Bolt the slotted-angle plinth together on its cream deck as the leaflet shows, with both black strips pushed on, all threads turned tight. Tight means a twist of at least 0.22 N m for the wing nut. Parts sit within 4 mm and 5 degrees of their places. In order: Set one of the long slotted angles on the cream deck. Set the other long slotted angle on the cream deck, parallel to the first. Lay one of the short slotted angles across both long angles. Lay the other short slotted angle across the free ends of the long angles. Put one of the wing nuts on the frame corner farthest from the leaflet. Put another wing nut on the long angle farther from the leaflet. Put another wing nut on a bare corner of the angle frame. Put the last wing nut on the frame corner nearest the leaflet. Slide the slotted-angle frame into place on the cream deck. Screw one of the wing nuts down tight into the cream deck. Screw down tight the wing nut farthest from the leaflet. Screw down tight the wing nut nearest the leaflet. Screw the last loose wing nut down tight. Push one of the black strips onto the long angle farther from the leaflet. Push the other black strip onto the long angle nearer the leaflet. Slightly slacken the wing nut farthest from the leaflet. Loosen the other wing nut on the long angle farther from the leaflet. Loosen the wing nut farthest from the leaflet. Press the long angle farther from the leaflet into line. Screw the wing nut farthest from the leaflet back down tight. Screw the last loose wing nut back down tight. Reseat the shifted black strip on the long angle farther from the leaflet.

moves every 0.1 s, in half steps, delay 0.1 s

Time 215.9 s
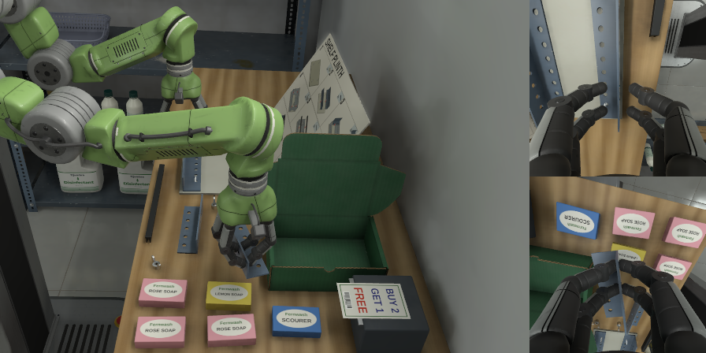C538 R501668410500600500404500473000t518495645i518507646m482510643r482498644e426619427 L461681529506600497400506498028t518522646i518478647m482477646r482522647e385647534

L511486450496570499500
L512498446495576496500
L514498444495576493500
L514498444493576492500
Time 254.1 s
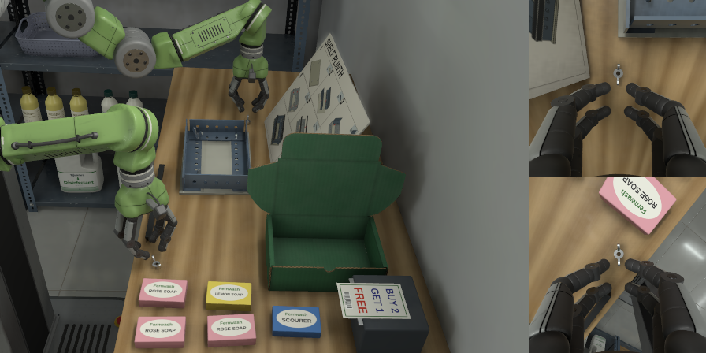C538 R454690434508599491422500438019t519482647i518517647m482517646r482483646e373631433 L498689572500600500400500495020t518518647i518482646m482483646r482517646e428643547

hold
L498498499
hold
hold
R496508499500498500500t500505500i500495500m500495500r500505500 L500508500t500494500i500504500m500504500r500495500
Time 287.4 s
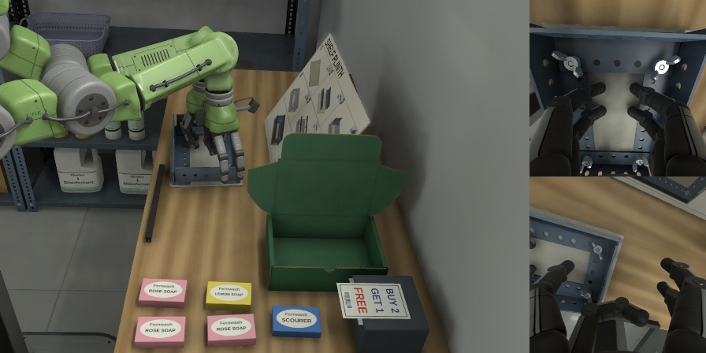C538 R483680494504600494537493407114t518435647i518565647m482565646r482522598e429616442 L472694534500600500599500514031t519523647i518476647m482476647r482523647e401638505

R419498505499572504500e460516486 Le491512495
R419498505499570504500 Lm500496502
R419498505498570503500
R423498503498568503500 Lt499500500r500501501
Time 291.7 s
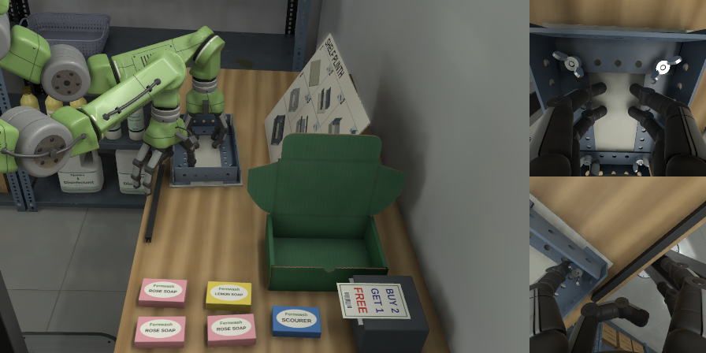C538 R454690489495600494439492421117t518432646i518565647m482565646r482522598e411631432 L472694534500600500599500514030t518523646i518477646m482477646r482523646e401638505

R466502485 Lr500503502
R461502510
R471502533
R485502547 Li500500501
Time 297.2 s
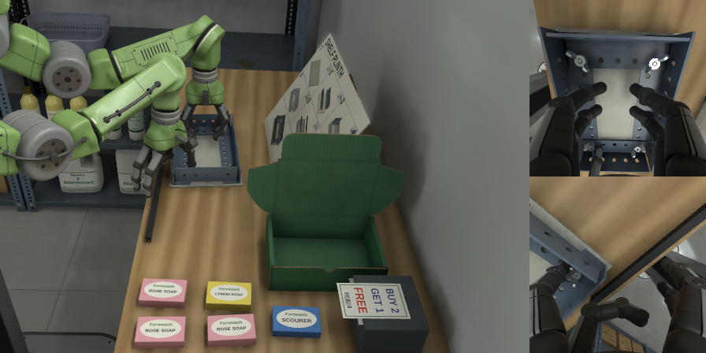C538 R454691489495600493439492421117t518432646i518565647m482565646r482522598e411632432 L472688534500600500599500514029t518523646i518477648m482470649r482525647e401635505

R498452499e503492502 L497472498m500505499e504478501
R498444499
R500450500
R500462500
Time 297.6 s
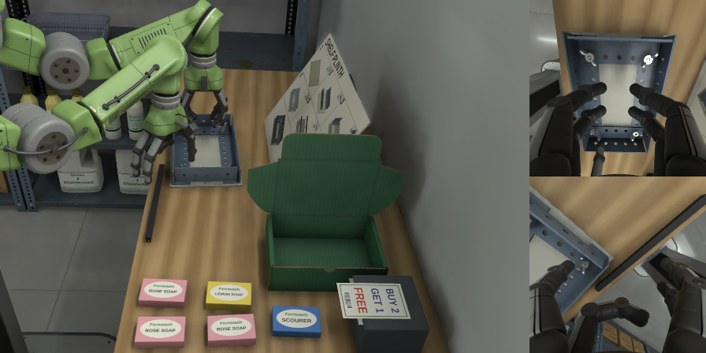C538 R454681490495600494439492421114t518435647i518565647m482565646r482522598e412630433 L472679534500600500599499514029t518523646i518477647m482476647r482524646e401631505

R497480498
hold
hold
hold
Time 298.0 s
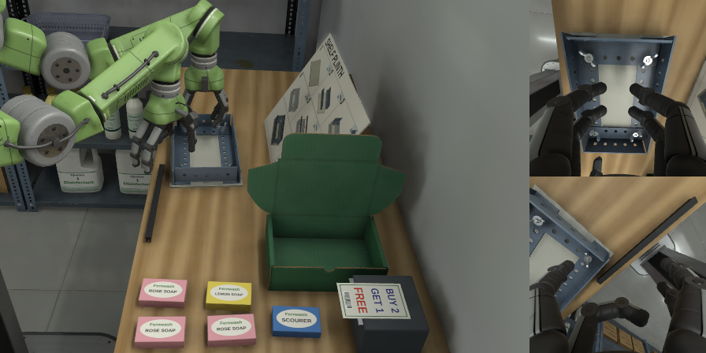C538 R454676491495600493439492421114t518435647i518565647m482565646r482522598e412627433 L472679534500600500599500514029t518523646i518477646m482477647r482524646e401631505

hold
hold
R498498496
R497498495 L498500499
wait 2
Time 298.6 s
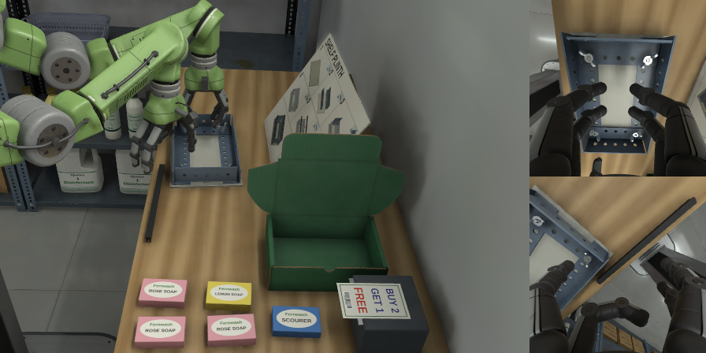C538 R454676490495600493439491421114t518435647i518565647m482565646r482522598e412627433 L472679534500600500599500514029t518523646i518477646m482477647r482524646e401631505

hold
L500484497
L500468497
L497462498
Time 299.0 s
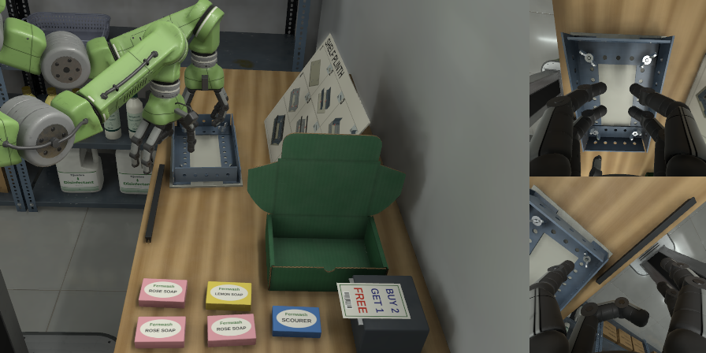C538 R454676490495600493439491421114t518435647i518565647m482565646r482522598e412627433 L472677534501600500599499514029t518523646i518477646m482477647r482524646e401631506

R497498498 L497468498
L498480499
hold
L498498499
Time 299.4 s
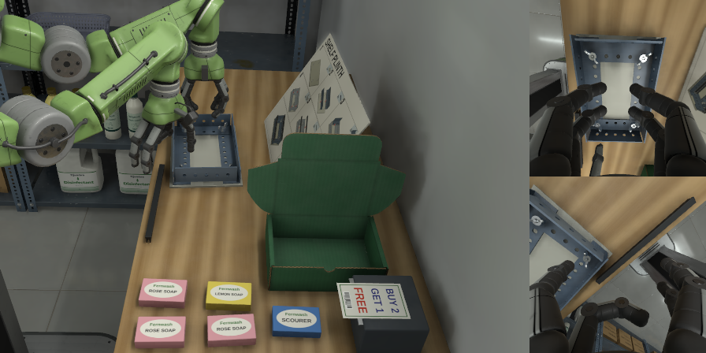C538 R454676490495600493439491421114t518435647i518565647m482565646r482522598e412627433 L472672534500600500599499514029t518523646i518477646m482477647r482524646e402628506

hold
hold
L497498498 B499503500
B499509500
B498516500
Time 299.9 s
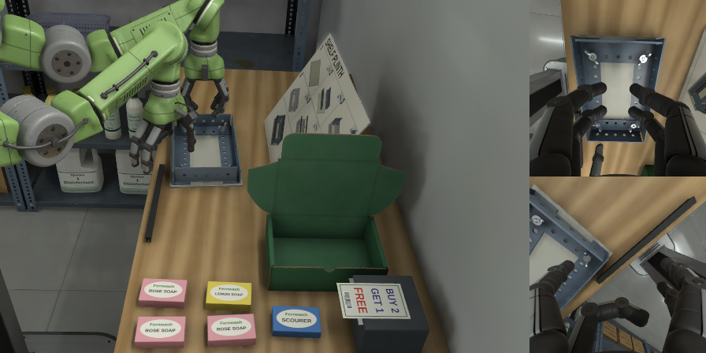C538 R454676490495600493439492421114t518435647i518565647m482565646r482522598e412627433 L472672535500600500599500514029t518523646i518477646m482477647r482524646e402627506

B497522500
B496528500
B496535500
B495540500
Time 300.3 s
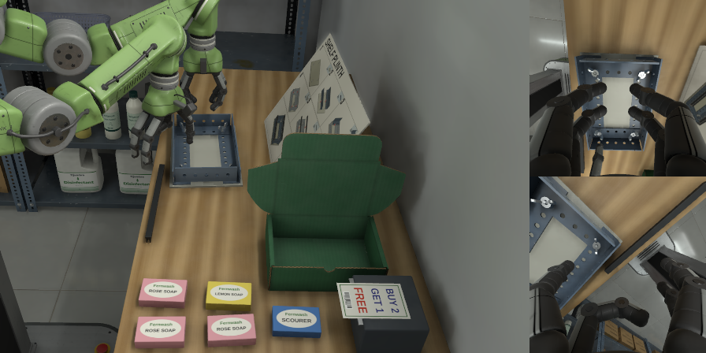C538 R452676500495600494439492421114t518435647i518565647m482565646r482522598e410627442 L470672544500600501599500514029t518523646i518477646m482477647r482524646e400627515

B494545500
B493549500
B493553500
B493555500
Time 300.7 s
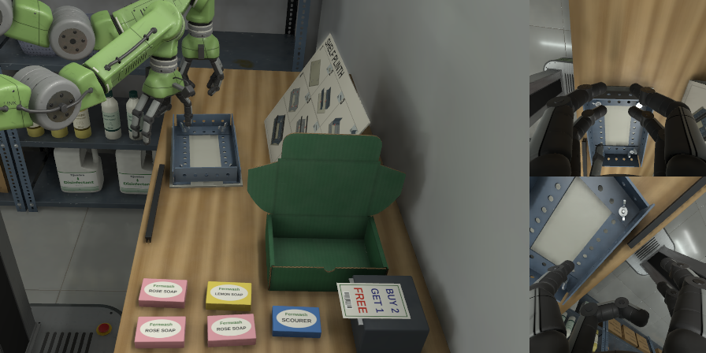C538 R448676520495600493439492421114t518435647i518565647m482565646r482522598e407627460 L466672564500600501599500514029t518523646i518477646m482477647r482524646e397627533

B493558500
B492560500
B492562500
B492562500
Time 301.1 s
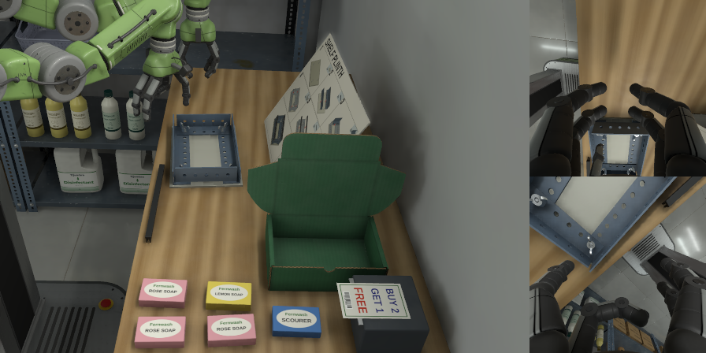C538 R444676545495600493439491421114t518435647i518565647m482565646r482522598e403627485 L462672589500600500599500514029t518523646i518477646m482477647r482524646e393627557

B492561500
B492560500
B492559500
B492556500
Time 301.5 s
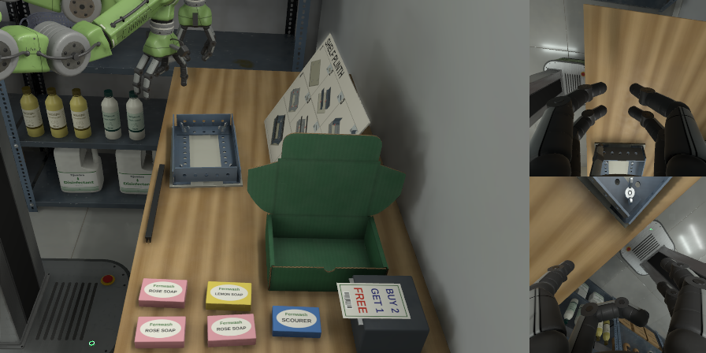C538 R439676571495600493439491421114t518435647i518565647m482565646r482522598e398627510 L457672615500600500599500514029t518523646i518477646m482477647r482524646e388627583

B493553500
B494549500
B494545500
B495539500
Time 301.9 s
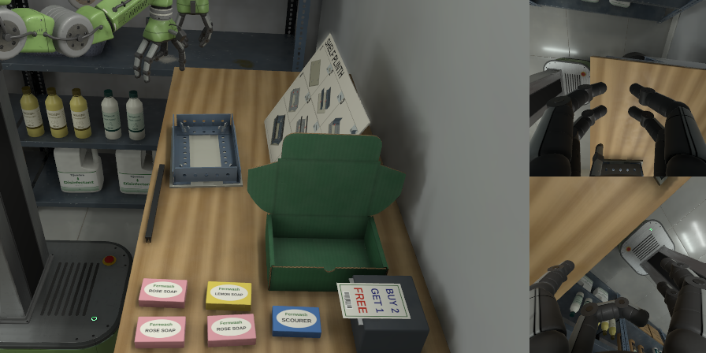C538 R435676593495600493439491421114t518435647i518565647m482565646r482522598e394627533 L453672637500600500599500514029t518523646i518477646m482477647r482524646e384627606

B496534500
B496529500
B496523500
B498516500
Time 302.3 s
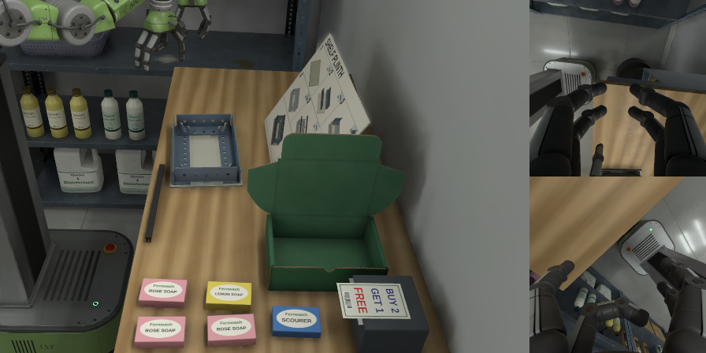C538 R433676605495600493439491421114t518435647i518565647m482565646r482522598e391627548 L451672649500600500599500514029t518523646i518477646m482477647r482524646e381627621

B499509500
hold
hold
hold
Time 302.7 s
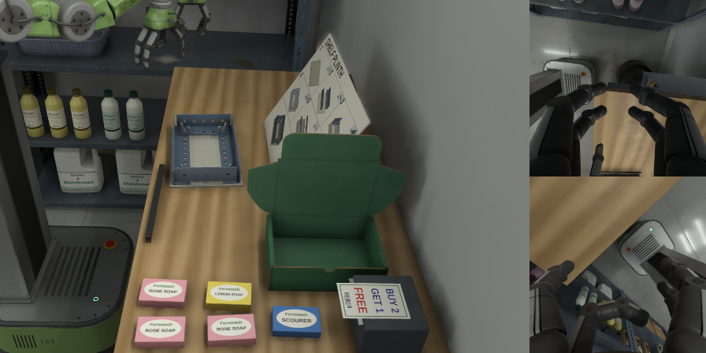C538 R432676610495600493439491421114t518435647i518565647m482565646r482522598e390627552 L450672654500600500599500514029t518523646i518477646m482477647r482524646e380627625

hold
hold
hold
hold
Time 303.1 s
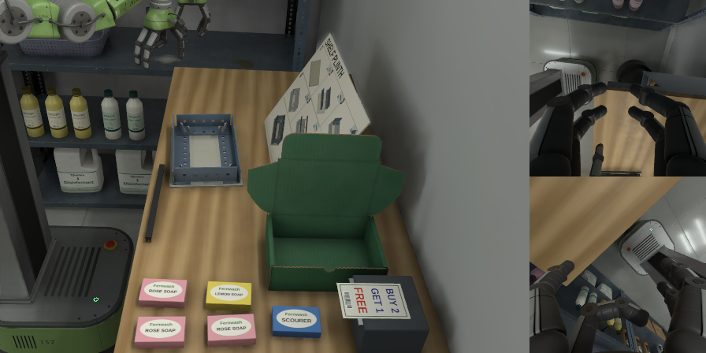C538 R432676609495600493439492421114t518435647i518565647m482565646r482522598e390627552 L450672653500600500599500514029t518523646i518477646m482477647r482524646e381627625

hold
hold
R505498481500504500500t500501500i500499500m500498500r500497509 Lt500501500i500498500m500499499r500501500
R512498466501508498500t500506500i500493500m500492500r500459548 Lt500507500i500493500m500493499r500506500
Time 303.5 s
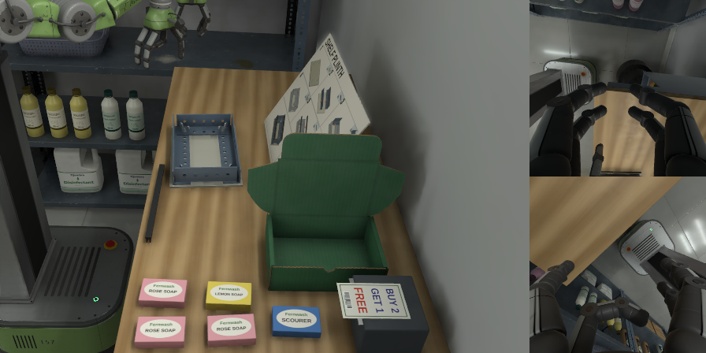C538 R432676609495600493439491421114t518435647i518565647m482565646r482522598e390627552 L450672654500600500599500514029t518523646i518477647m482477647r482524646e381627625

R520498449501514498500t500511500i500488500m500487500r500456547 Lt500512500i500488500m500488500r500512500
R523498439501516498500t500510500i500488500m500487500 Lt500516500i500484500m500484500r500516500
R529498428500518497500t500508500i500488500m500487500 Lt500517500i500482500m500482500r500518500
R532498421500522497500t500506500i500488500m500487500 Lt500518500i500481500m500481500r500518500
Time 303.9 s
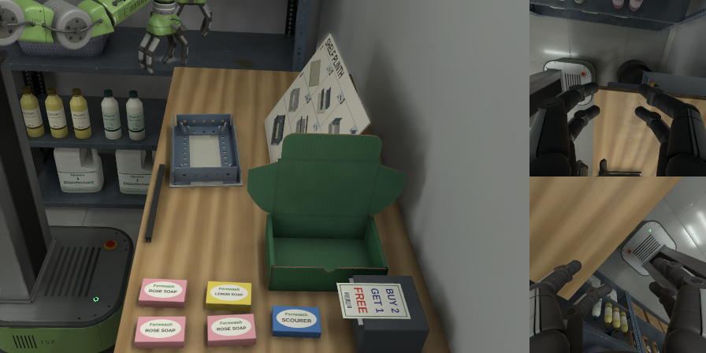C538 R437676598495600495431493428092t518445647i518553647m482552646r482481645e390628546 L450672654500600500599500514057t518537647i518464647m482464647r482536647e381627625

R535496418500524497500t500509500i500488500m500487500 Lt500518500i500481500m500481500r500519500
R535496415500522497500t500513500i500488500m500488500 L499498494500502500500t500517500i500481500m500481500r500518500
R536498413500522497500t500513499i500488500m500488500 L506498479500514500500t501514500i500485500m500485500r500515500
R536500413500522497500t500511499i500488500m500488500 L516498457501530498500t501510500
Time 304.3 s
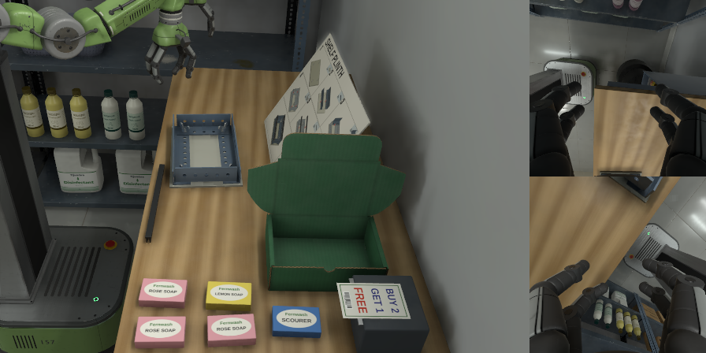C538 R445675581496600496420495440065t518458647i518539647m482537646r482478646e388630538 L451672653500600500599500512103t518560647i518441647m482441647r482559647e381627625

R536502413498522499500t500512500i500488500m500488500 L529498428503550500500
R536502413498522499500t500512500i500489500m500495500 L536498406503566500500t500501500
R536502413501520498500t500511500i500495500m500495500 L542498393503574500500t500499500
R536504413501520498500t500505500i500496500 L544498390501578498500
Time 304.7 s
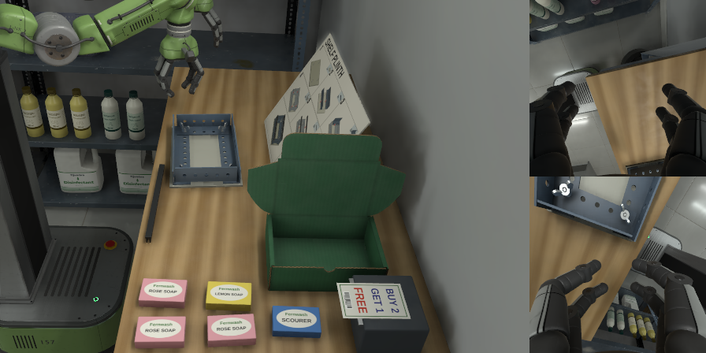C538 R453675563497600497411496454037t518473646i518525647m482526646r482478646e388631531 L457672637500600502596500473116t519567647i518435647m482435647r482565647e383626622

R536506413500520497500t500501500i500497500m500497500r500502500 L546498388501580498500
R536506416500518497500t500505498i500488497m500490497r500510497 L544498387503580500500
R536508416500518497500t500502500i500497500m500497500r500502500 L544498387503578500500
R535512415500518497500t500500501i500502501m500502501r500497501 L546498388503578500500
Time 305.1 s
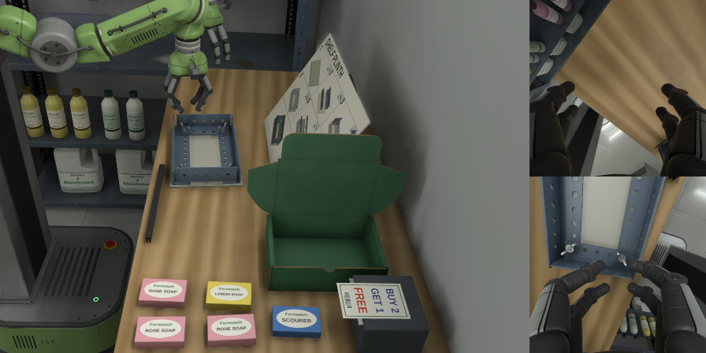C538 R461677545498600499406497467024t518478645i518518645m482519645r482483645e389632526 L467672614502600504565502424115t519566647i518435647m482435647r482565647e389624617

R535512415500516497500 L544498390503580500500
R535512418500516497500r500496501 L544498390503580500500
R532516421501516498500i500502500m500501500 L546498388503580500500
R529522426502514497500 L546498388502580501500
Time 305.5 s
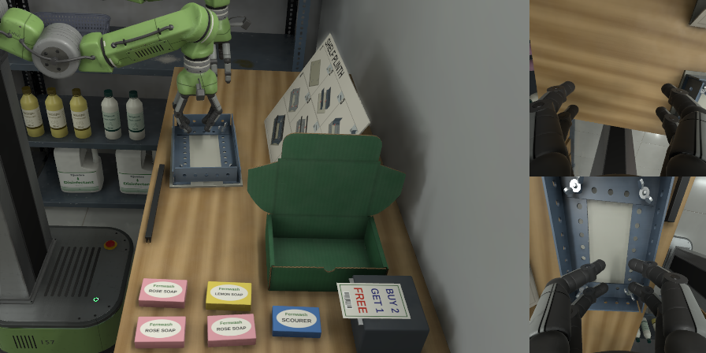C538 R468680527499600499402499479029t518477647i518522647m482523647r482478647e393633522 L477672590503600506513505401115t519566647i518435647m482435647r482565647e399620608

R527532434500512497500 L546496391503578502500
R521540448500510497500 L545498392504576501500
R511542470 L540508404503568500500
R502540491 L531520425502556501500
